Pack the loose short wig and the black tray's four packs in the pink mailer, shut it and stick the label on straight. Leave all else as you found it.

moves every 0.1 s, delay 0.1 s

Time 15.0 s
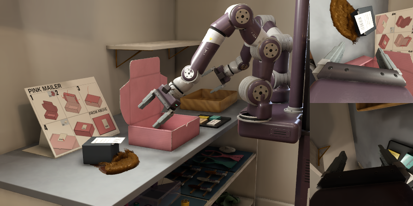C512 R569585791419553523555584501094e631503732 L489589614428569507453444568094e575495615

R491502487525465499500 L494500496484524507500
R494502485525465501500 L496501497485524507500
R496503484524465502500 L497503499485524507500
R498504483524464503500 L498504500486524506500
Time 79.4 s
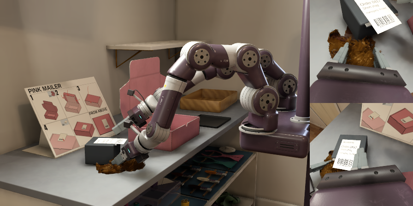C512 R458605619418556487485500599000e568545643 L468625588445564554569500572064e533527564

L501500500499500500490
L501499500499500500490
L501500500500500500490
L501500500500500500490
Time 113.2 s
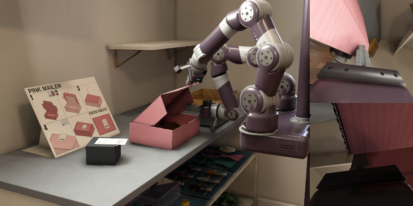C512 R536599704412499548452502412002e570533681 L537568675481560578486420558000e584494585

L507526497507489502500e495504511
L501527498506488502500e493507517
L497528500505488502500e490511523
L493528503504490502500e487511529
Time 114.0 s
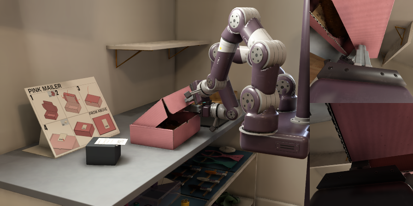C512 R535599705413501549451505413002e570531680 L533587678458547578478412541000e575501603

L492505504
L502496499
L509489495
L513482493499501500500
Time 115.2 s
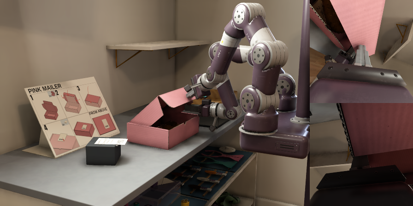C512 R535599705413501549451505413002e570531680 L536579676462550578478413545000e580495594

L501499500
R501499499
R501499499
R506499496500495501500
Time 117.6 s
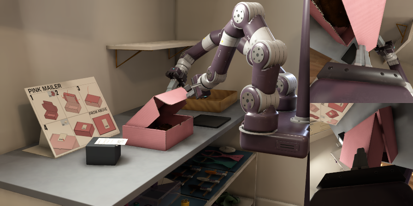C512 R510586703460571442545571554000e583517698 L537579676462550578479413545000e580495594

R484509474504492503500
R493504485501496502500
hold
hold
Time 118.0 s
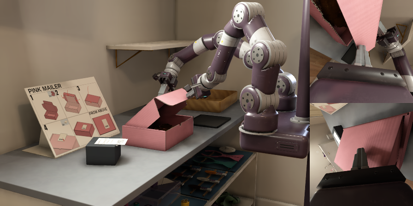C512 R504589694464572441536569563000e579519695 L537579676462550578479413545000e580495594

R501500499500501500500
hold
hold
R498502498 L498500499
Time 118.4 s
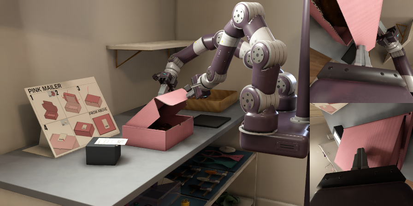C512 R504589694464572441536569563000e579519695 L537579676462550578479413545000e580495594

R496504497 L494501499
R493507496500499500500 L489502499500499500500
R490508495e495508500 L486504498501498500500e490500509
R492508495500499500500 L488507498501497500500
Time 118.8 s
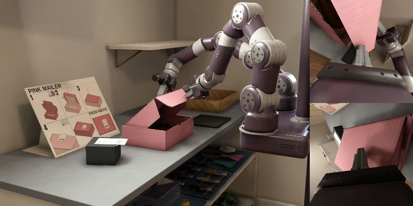C512 R502591693464572441536569563000e577522695 L533580676461550578478413545000e577495596

R496507496 L492511498501497501500
R500507497 L496515499502496501500
R503505497e500502500 L499519499502496501500e490510520
R504505497e502500499 L499520500501497501500
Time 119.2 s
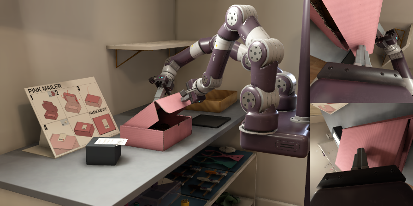C512 R500593692465572441535569563000e575523695 L530586675457548577477412542000e573498603

R505504497e501499499 L498521501
R505505497e502498500 L498520501
R506505497e501498500 L498520501
R505504497e500499500 L499516500
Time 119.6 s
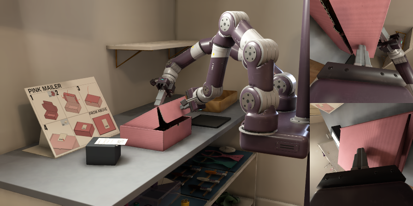C512 R502596691464572441535569563000e576523695 L530595676456547576477412541000e569504610

R505504497e500500500 L499511500
Re499501500 L500505500
hold
L500499500
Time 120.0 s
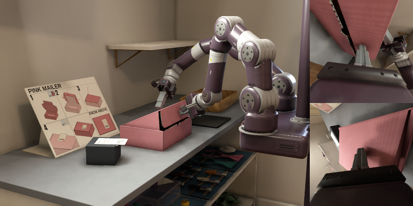C512 R503597691464572441535569563000e576522695 L529599676456547576477412541000e568506612

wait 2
R502501499 L499500500
R503502498 L498502500
R503503498 L497504499
R503504498 L496505499
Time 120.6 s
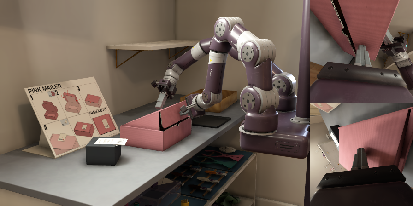C512 R503597691464572441535569563000e576522695 L529600676456547576477412541000e567507613

R503505498 L498505498
R504506498 L500504498
R504505498 L501503498
R503504498 L501501499
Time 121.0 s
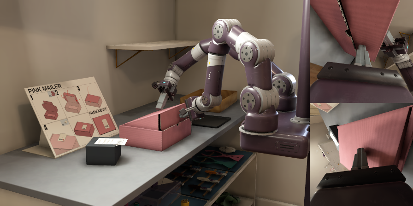C512 R503599690464572441535570563000e576523695 L529603675456547576476412541000e565509614

R503503498 L500500499
hold
hold
hold
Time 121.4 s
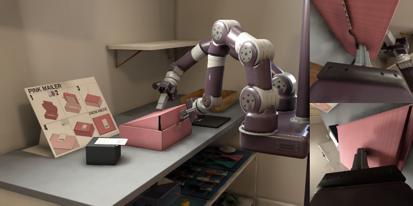C512 R503599690464572441535569563000e576523695 L530604675456547576476412541000e565509614

R502504498500500499500 L502496498
R502507498 L506495495501501501500
R502509498 L511494493
R501508498 L515494491
R501506499 L515495492
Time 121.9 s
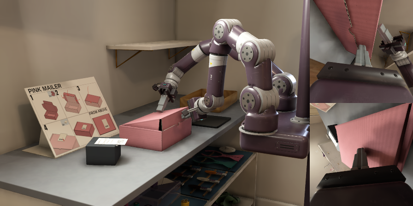C512 R504601690465572440536569562000e576524695 L533602672456546577477411541000e568508612

R501505499 L510496493
R501506499 L500494493500499499500
R501507499 L489490492499497499500
R501509498 L474482485499493499500
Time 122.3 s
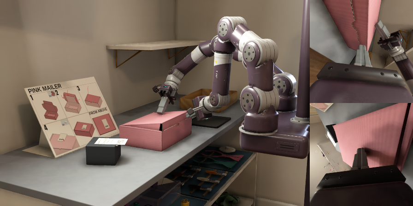C512 R505604689465572440536569563000e575525695 L535600669456547576476412541000e570505609

R502509498 L462475478499490500500
R501508498 L456473472498487499500
R501507499500501500500 L454475467498485499540
L457484460499484499540
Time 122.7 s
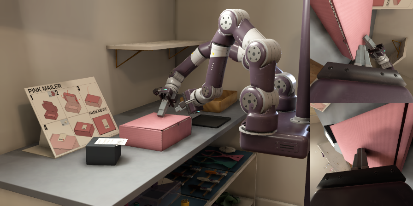C512 R505607689464572440536569563000e575526696 L519590660446549568469413538000e570498598

R501502499 L461493455499482499540
R502497500 L465502451499481499520
R502491503 L467506449499480499500
R504482514 L468508447499479499500
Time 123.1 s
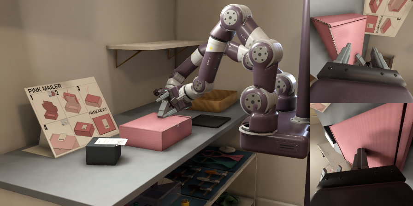C512 R505607689464572440536570562000e576525696 L502588641432551552459414530060e568497592

R506476525 L469508447499479499500
R506478526 L470508447499480499500
R505485520 L471508448498480499500
R503493510 L472508451498481499500
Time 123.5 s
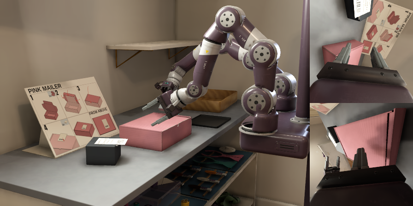C512 R507599699464572441536569562000e579523700 L489592619421553531450415518060e562499589

R501497503 L476507456499483500500
L483505467499487500500
L490502479499492500500
L496500490
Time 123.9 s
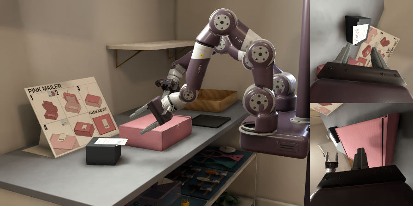C512 R507598700464572441536569562000e579524700 L479595603417554513446416508060e557501587

L499500497500498500500
hold
L501499500
hold
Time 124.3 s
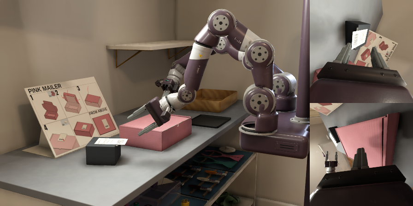C512 R507598700464572441536569562000e579524700 L478595602417554511446416507060e557501587

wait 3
R501499500
R501499501 L500500500
hold
hold
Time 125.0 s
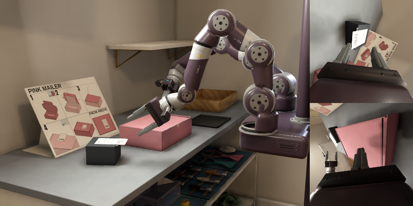C512 R507598701464572441536569562000e579524700 L478595602417554511446416507060e556501587

hold
L497505500500499500496
L492513502500498500500
L484523504500498500500
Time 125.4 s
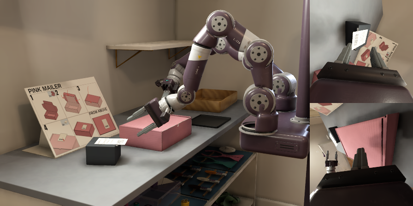C512 R507597701464572441536569562000e579524700 L477598602417555510446416506056e553503589

L479527505500497501500
L478521504
L481510503500499500500
R502499499 L486503501
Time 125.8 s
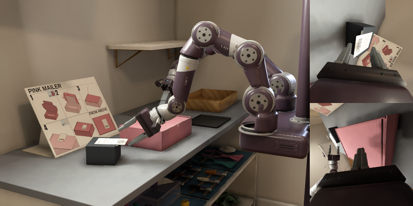C512 R507598701464572441536569562000e579524700 L467607604416554508446416505056e543511592

L492500500
L496499500
hold
hold
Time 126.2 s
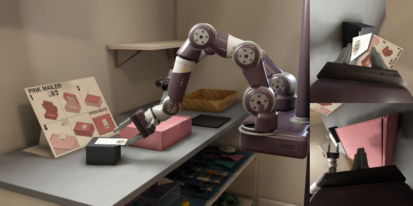C512 R507598701464572441536569562000e579524700 L465607604416554508446416505056e541512592

L501499500500500500460
L501499500500500500460
L501499499500500501465
hold
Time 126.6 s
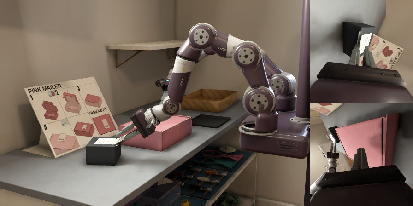C512 R507598701464572441536569562000e579524700 L465608604417555508446416505000e541513592

hold
hold
L501499500
hold
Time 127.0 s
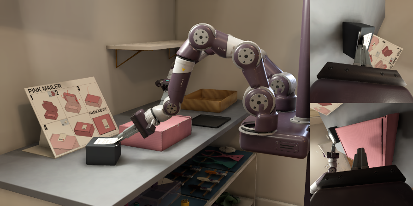C512 R507598701464572441536569562000e579524700 L465607604416554508446416505000e541513592

hold
hold
L503493500
L505486500
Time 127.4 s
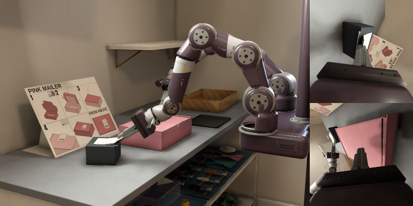C512 R507598701464572441536569562000e579524700 L465606604416554508446416505000e542512592

L508474500
L510466502500501500500
L514467511500505499500
L517473522500509499500
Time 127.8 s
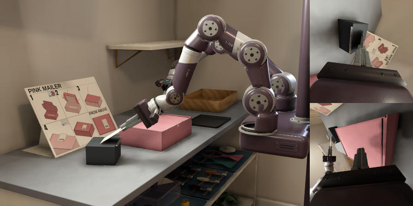C512 R507598701464572441536569562000e579524700 L469594606417554510446416506000e552503590

L520481534500514499500
L522487542500518499500
L524490546500519499500
L525491547500519499500
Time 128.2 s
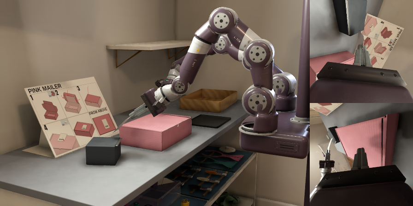C512 R507598701464572441536569562000e579524700 L478588623422555528448417519000e560499591

L525492548500515500500
L526494548500510499500
L527496549500506499500
L526498550
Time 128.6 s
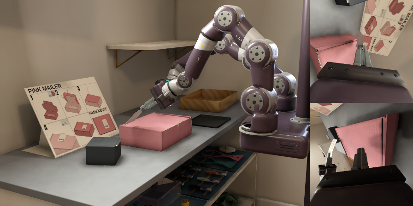C512 R507598701464572441536569562000e579524700 L489586643427556539451417527000e565497596

L526499551
L526499550
L525499548500501499500
L523499544
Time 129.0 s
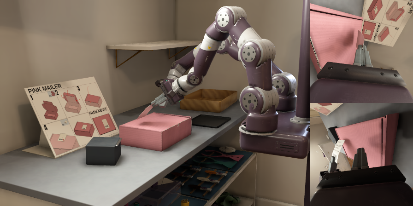C512 R507598701464572441536569562000e579524700 L500586664428557539450418528000e568498606

L518499534
L512499521
L506499510
hold
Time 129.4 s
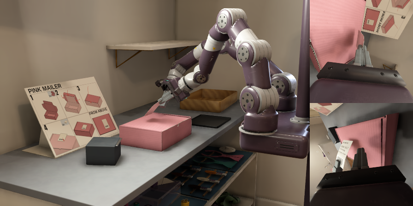C512 R507598701464572441536569562000e579524700 L505586674428557540450418528000e569499612

hold
hold
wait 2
L500498498
hold
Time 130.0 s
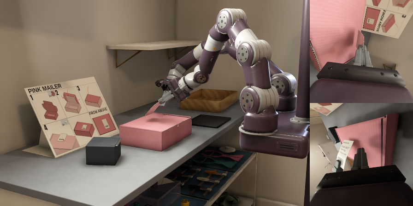C512 R507598701464572441536569562000e579524700 L505586674428557540450418528000e569499612

L500499499
hold
hold
R499499497 L503505498
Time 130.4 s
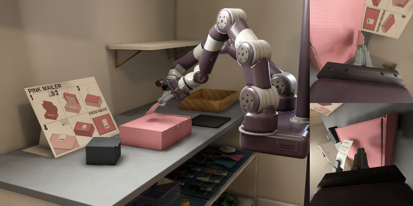C512 R507598701464572441536569562000e579524700 L505586674428557540450418528000e569499612

R497500495 L505511497
R493501492 L506519495
R489502489 L507523494
R487503484 L508523495
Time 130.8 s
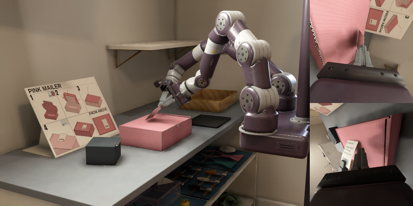C512 R504598698464572441536569562000e577525699 L507593673428557540450418528000e568503615

R486503478 L507520495
R485504473 L507517496
R484506469 L506514496
R483509467 L504511497
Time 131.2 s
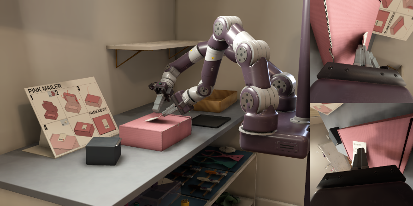C512 R497601687464572441536569562000e573527693 L510601671428557540450418528000e567507619

R484511467 L503507498
R488509474
R493507482
R497503491
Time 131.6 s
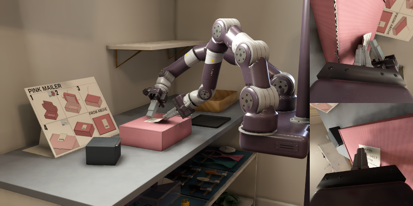C512 R492605676464572441536569562000e569529688 L510603671428557540450418528000e567508620

hold
hold
hold
R501500500
R501502500
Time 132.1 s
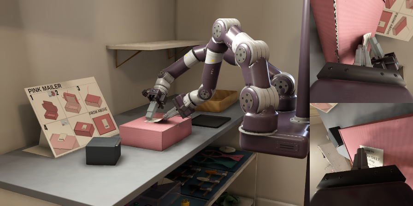C512 R491606676464572441536569562000e569530688 L510603671428557540450418528000e567508620

R501504500
R501505499
R501505499
R501498499
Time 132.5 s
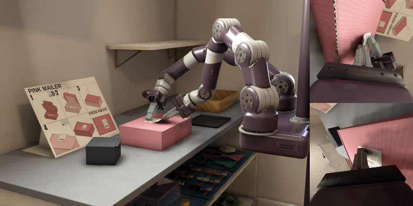C512 R491607676464572441536570562000e568531688 L510603671428557540450418528000e567508620

hold
hold
hold
hold
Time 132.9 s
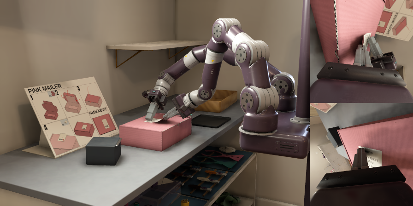C512 R491607676464572441536569562000e568530688 L510603671428557540450418528000e567508620

hold
L501499499500500500514
hold
hold
hold
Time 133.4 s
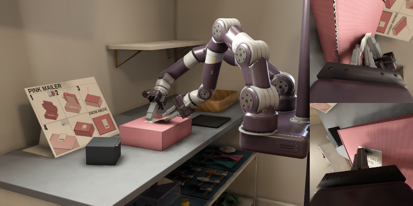C512 R491607676464572441536569562000e568530688 L510603671428557540450418528014e567508620

hold
R501500499
L502498499
R501500499 L506495497
L510491493
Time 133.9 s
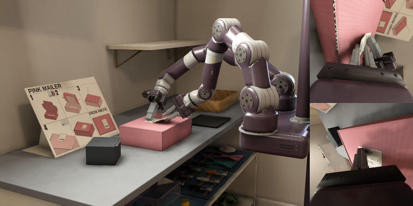C512 R491607676464572441536569562000e568530688 L511603671428557540450418528014e568507619

L513488487500501500500
L508488482499503499500
L492495476498505497500
L478502471498507496500
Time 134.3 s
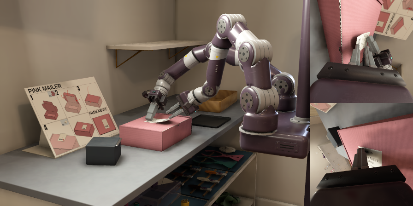C512 R492607676464572441536570562000e568531688 L514598665430558542450419530014e569502612

L473507470497508495500
L477510475497507496500
L487513485
L496514494500501499500
